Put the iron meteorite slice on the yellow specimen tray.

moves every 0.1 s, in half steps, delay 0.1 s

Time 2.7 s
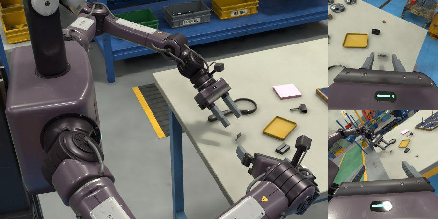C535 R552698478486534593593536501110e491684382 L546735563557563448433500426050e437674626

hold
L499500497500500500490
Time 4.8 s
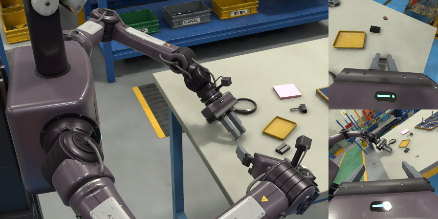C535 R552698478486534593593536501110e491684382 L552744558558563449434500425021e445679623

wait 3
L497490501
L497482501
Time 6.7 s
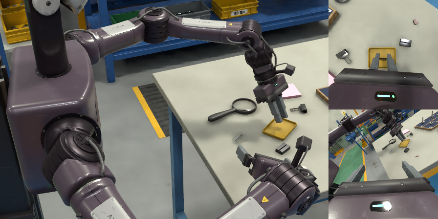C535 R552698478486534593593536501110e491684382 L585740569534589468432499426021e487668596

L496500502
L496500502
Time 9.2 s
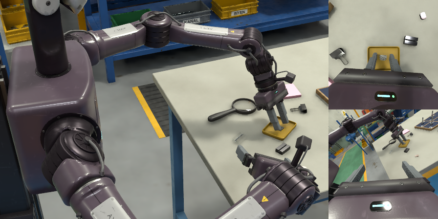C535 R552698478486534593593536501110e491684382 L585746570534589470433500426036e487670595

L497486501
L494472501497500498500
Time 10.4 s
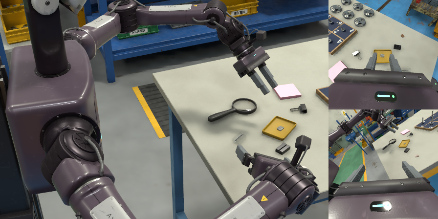C535 R552698478486534593593536501110e491684382 L576717578554568451433500426036e462669618

hold
hold
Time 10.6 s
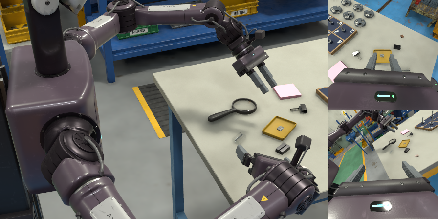C535 R552698478486534593593536501110e491684382 L576717578555567450433500426036e462669618

L496498499
hold
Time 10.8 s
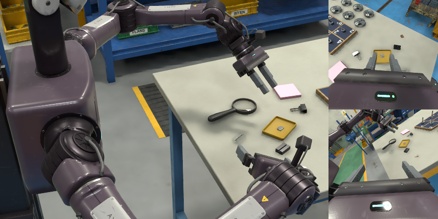C535 R552698478486534593593536501110e491684382 L576717578554567450433500426036e462669618

hold
hold
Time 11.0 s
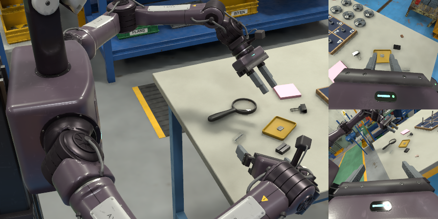C535 R552698478486534593593536501110e491684382 L576717578555567450433500426036e462669618

hold
hold
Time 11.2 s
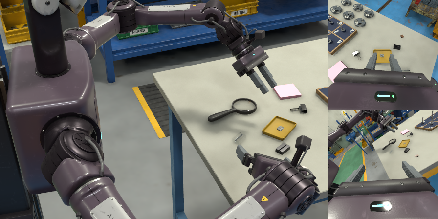C535 R552698478486534593593536501110e491684382 L576717578555567450433500426036e462669618

hold
hold
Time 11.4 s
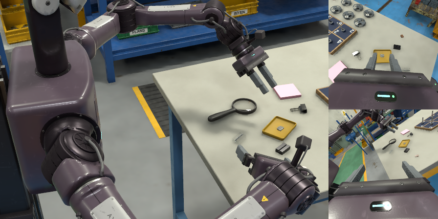C535 R552698478486534593593536501110e491684382 L576717578554568450433500426036e462669618

hold
hold
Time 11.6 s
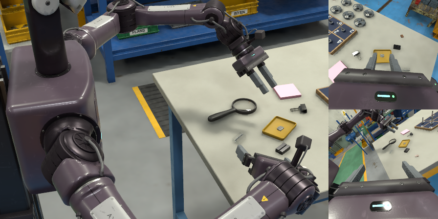C535 R552698478486534593593536501110e491684382 L576717578554568450433500426036e462669618

done
